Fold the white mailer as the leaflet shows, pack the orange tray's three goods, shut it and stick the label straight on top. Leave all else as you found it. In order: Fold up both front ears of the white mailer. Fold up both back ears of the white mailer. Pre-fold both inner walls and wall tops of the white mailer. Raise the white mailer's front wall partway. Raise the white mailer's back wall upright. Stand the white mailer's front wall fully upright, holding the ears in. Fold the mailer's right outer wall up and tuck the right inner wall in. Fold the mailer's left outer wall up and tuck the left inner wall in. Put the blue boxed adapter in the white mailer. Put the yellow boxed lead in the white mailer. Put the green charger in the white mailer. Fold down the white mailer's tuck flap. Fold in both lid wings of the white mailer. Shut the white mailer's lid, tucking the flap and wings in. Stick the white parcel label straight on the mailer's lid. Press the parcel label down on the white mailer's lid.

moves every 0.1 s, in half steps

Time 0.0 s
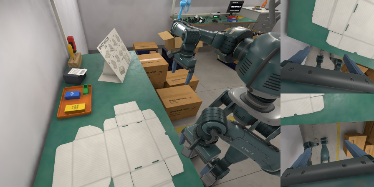C541 R557608406500600500460500591110e562564479 L551629307499600500459500591110e617604286

hold
B501499500
B503495501
B505489503
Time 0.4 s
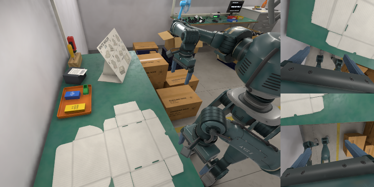C541 R556608406500600500459500591110e561564480 L550629307499600500459500591110e617604287

B508483504
B510479504
B512475505
B514472506
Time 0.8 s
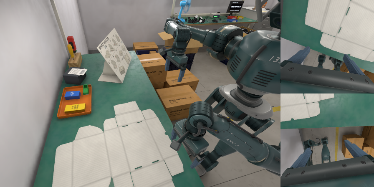C541 R547608412500600500458500591110e552564485 L543629313499600500457500590110e611604293

B515469507
B516467508
B517465508
B518465508
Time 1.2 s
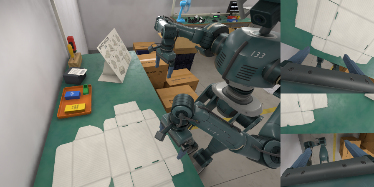C541 R534608420500600500456500590110e537564493 L532629321499600500455500589110e600604302

B518465507
B517466507
B516468507
B514471507
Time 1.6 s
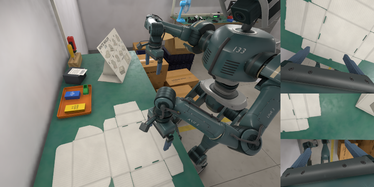C541 R520608428500600500454500589110e522564500 L520629328499600500453500588110e589604311

B513474506
B511478505
B508482504
B506487503
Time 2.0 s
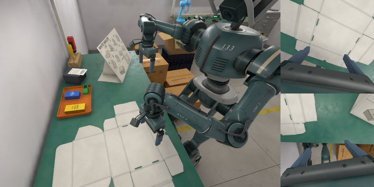C541 R511608432500600500453500588110e511564505 L513629333499600500452500588110e581604317

B504492502
hold
hold
hold
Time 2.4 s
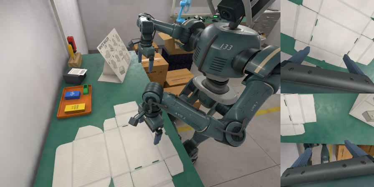C541 R510608433500600500452500588110e509564506 L512629333499600500452500588110e580604319

hold
hold
R500502500 L500502500
R500512500e500512500 L500512500e500512500
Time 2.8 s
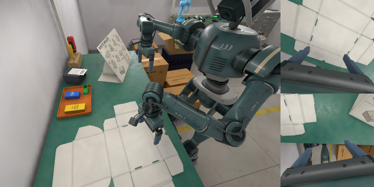C541 R510608433500600500452500588110e509564506 L512630334499600500452500588110e580604319

R500528500e500528500 L500528500e500528500
R500540500e500540500 L500542500e500540500
R500544500e500542500 L500544500e500542500
R500538500e500540500 L500538500e500540500
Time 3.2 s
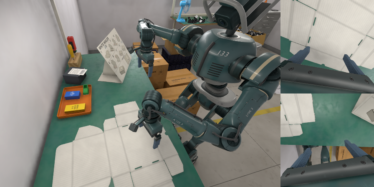C541 R510618433500600500452500588110e509572506 L512639334499600500452500588110e580612319

R500524500e500528500 L500524500e498528499
L500508500
hold
hold
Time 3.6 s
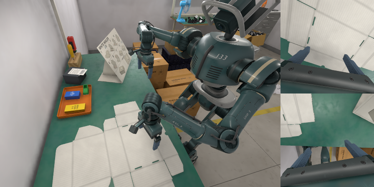C541 R510619433500600500452500588110e509575506 L512640334499600500452500588110e580616318

hold
hold
hold
L498500499499502502500
L497500498496506502500
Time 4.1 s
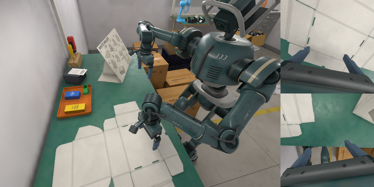C541 R510619433500600500452500588110e509575506 L512641333499600499453500588110e580616318

L496500495495508504500
L493500493494512505500
L491500489490518508500
L487498486486524510500
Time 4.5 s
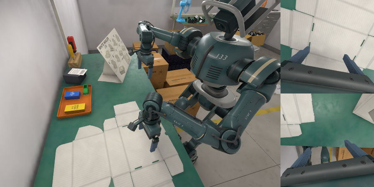C541 R510619433500600500452500588110e509575506 L510641331493599492463505593110e581615317

L486496485483528510500
L484496484480530511500
L483494483476534510500
L481492482474540509500
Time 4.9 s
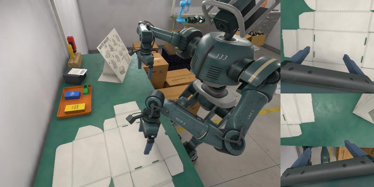C541 R510619433500600500452500588110e509575506 L506639328482596479487519597110e582613315

L480492484472546509500e510496490
L479490485467550509500e510496490
L479488485463552508500e513492485
L477484487459556506500e514490483
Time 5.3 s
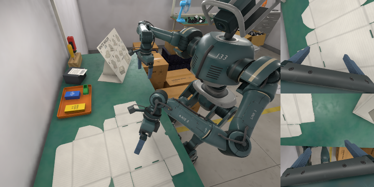C541 R510619433500600500452500588110e509575506 L502637324465587464522545587110e584611312

L476482488455560505500e515488481
L476480493450562502500e516486480
L477478498446564501500e516486480
L475474505443568502500e519486479
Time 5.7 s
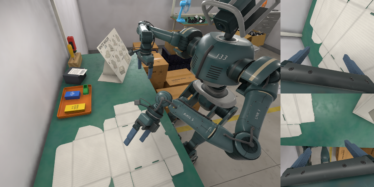C541 R510620433500600500452500588110e509575506 L496632323444569454554572543110e588608308

L475470512437570500500e522486479
L473464518431570501500e521484480
L469456527426574505500e522480479
L468444536422574511500e526478477
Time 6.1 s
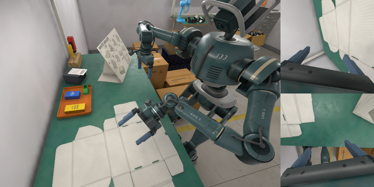C541 R510619433500600500452500588110e509575506 L490622328418543462556576467110e592605303

L466430545419574519500e525478478
L469422552421570523500e523478482
L474418555425564528500e517476485
L483420559428558530500e517478485
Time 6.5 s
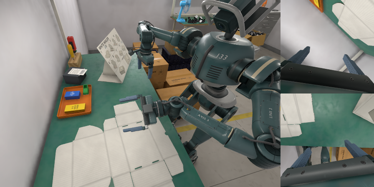C541 R510619433500600500452500588110e509575506 L484605340401510492511542410110e597599299

L493426559430554531500e516480487
L505436559432554531500e518482488
L516448557431552530500e517484490
L526466554429548529500
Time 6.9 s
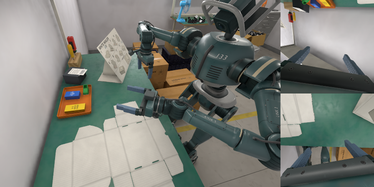C541 R510619433500600500452500588110e509575506 L486592353405494531470486405110e601595296

L534484550427548525500
L541502543426548522500
L546520532428544520500
L548536521426544519500
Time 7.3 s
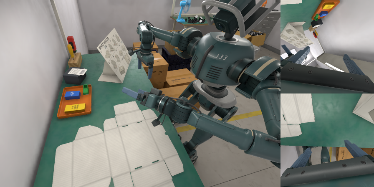C541 R510619433500600500452500588110e509575506 L495594361421507561450434444110e605590294

L550546508427544515500
L553554493429542512500
L555560477431540508500
L554562464434538503500
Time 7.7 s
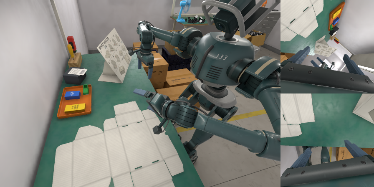C541 R510619433500600500452500588110e509575506 L506606358440539570448415503110e608586292

L552560453437536500500e512488496
L551558443441534498500e512490496
L551554433446532494500e515488496
L550546428448530491500e512488496
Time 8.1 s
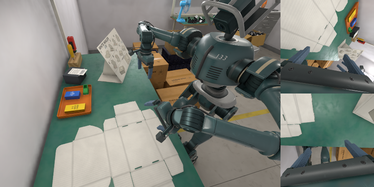C541 R510619433500600500452500588110e509576506 L518619345458570558453429552110e612584291

L551540426450528487500e511490495
L548532427455524488500e509492497
L547526425459522486500
L546520427464518485500
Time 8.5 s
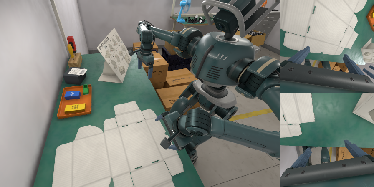C541 R510619433500600500452500588110e509575506 L528626328475590537459456580110e615581291

L544512433469516486500
L542508439471514485500e508494498
L536504447476512486500e506498499
L531500451479510485500e503498499
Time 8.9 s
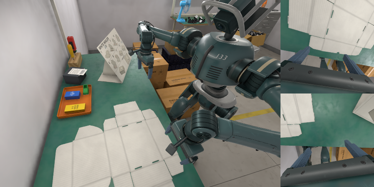C541 R510619433500600500452500588110e509575506 L537627315488597519464478591110e617580290

L527498458482508487500
L523498467485506490500
L520500475488504492500
L514500483493504495500
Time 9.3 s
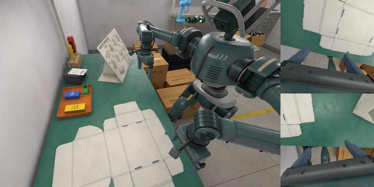C541 R510619433500600500452500588110e509575506 L542627308496599509467490594110e618579290

L508498488497502498500
hold
hold
hold
R503512482500502500460 L499526502500500500460
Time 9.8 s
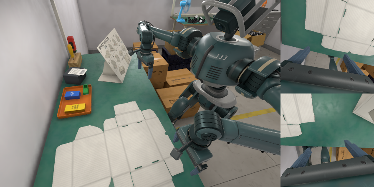C541 R510619433500600500452500588110e509575506 L543627307497600508468491594110e618579290

R506526460498504499460 L501552503499500497460
R507540437497506498460 L502572501501500498460
R509548424496508499460 L500576500500500500463
R512554416496508499468 L501564498
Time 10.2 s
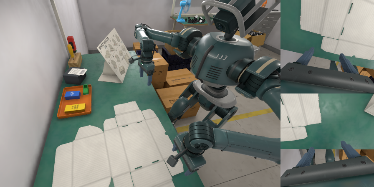C541 R512628420501600498456502590083e503578495 L543641307498600508467491594079e618584290

R512554416494510498500 L500544500
R512554416492512497500 L500522500
R511552418494512498500e485520427 L500506500
R509548424496508499500 L500500500
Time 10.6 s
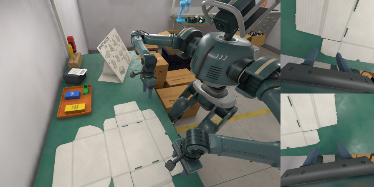C541 R514640401502600494464506593060e499583478 L543647307498600508468492594060e618586290

R508540435497506498500
R506530453497504498500
R504522466
R503510482
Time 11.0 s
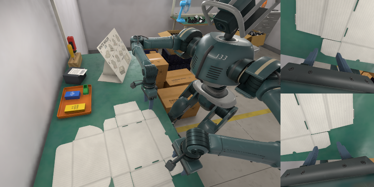C541 R516647390503600492467508594060e498587467 L543647307498600508467492594060e618586290

hold
hold
hold
hold
hold
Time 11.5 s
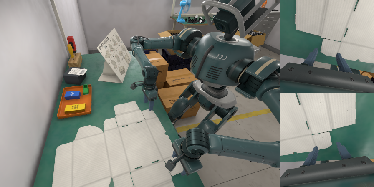C541 R516647389503600492467508594060e498587466 L543647307498600508467492594060e618586290

R500500500500502500500
hold
hold
R498512499 L500510500
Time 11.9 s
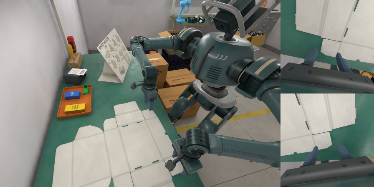C541 R516647389503600492468509594060e498587466 L543647307498600508467492594060e618586290

R499526497 L500524500
R500538493 L500538500
R500544493 L500542500
R499540494 L499538502
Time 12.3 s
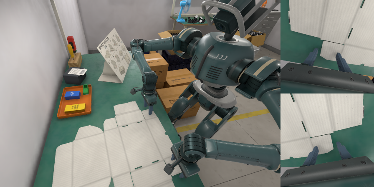C541 R516656388503600492468508594060e499591465 L543655307498600508467492594060e617589290

R501528496 L501528503
R501514498 L500514500
R501504498
hold
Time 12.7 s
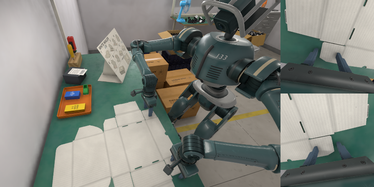C541 R516658388503600492468508594060e499593464 L543657307497600507467492594059e617590291

hold
R503504492 L498506506
R505504486 L495504514
R506504480 L494502520503502499500
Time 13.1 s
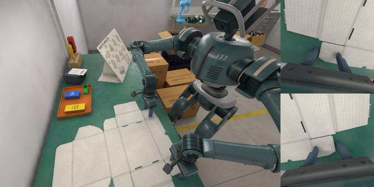C541 R516658386502600493468507594061e499593462 L542657308498600507467493594060e616590291

R508502478 L494502523
R506502485 L495502514
R504502491496500499500
hold
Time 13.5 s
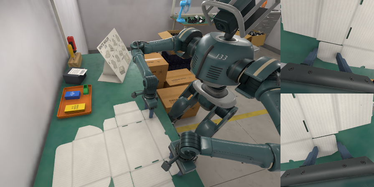C541 R517658385502600494468506595062e499593460 L542657310498600507467493594061e615590291

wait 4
R503500495 L500500514
R501500503494498498500 L501498523504498501500
R499500516495494497500 L504498537504496501500
R496500527497494498500 L506498548503496502500
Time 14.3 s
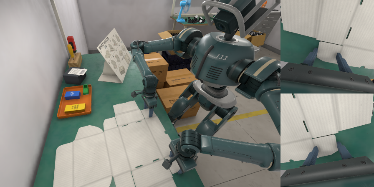C541 R516658387503600493466507594061e499593463 L543657313498600507466493594061e615590291

R494500533496492499500 L507498556503494502500
R493500539496490499500 L510498563504492501500
R492500543497490498500 L509498567504492501500
R492500543497490498500 L510498570504492501500
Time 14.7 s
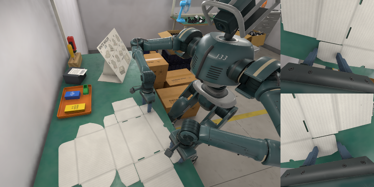C541 R514658397503600493460508592061e499592473 L545657324497600507460493591061e615591291

R493500541498492499500 L508498569503492499500e483498503
R493500541498492499500 L508498566502492501500e479498505
R495500535497492498500 L505498559503492502500
R497500529497492498500 L505500552504494501500
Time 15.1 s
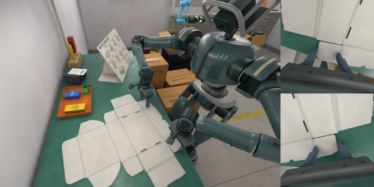C541 R512658407503600493455507589061e500591483 L547657336497600506454493588061e611591292

R499500519 L503498538
R500500510497496498500 L499498529503498502500
R502500504
hold
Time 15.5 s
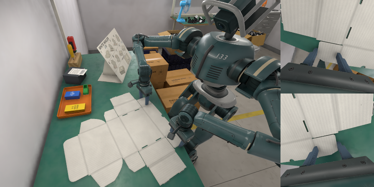C541 R511658410504600493452508587061e501591487 L548657341497600506452493587061e609592293

R503500495498500499500
hold
hold
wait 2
R503498495 L497494508503500502500
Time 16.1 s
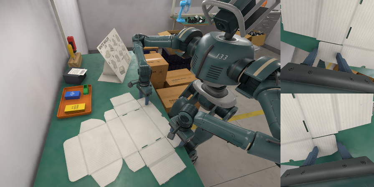C541 R511658410503600494452507587061e501591487 L548657341497600506452493587061e609592293

R502494494497498498500 L497490508503498502500
R503484492 L497484508
R505476489 L496478509
R506472487 L495472511
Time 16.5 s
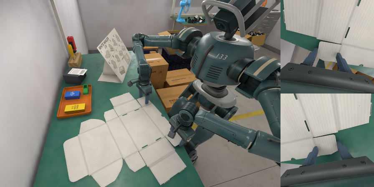C541 R510656410504600494452507587062e501590487 L548654341497600506451493587061e609591293

R509470484 L491470516
R512468479 L489468519
R515468474 L486470524
R519470469 L483472527
